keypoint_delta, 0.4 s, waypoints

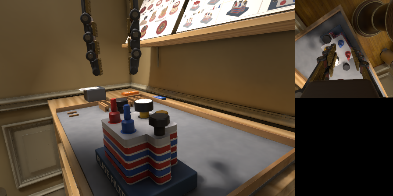R -51 4 284, 0 100 0, -100 0 -7, 42. Camera 252, -1 23 97, 100 4 0

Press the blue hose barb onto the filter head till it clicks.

R487453491516500502480499499
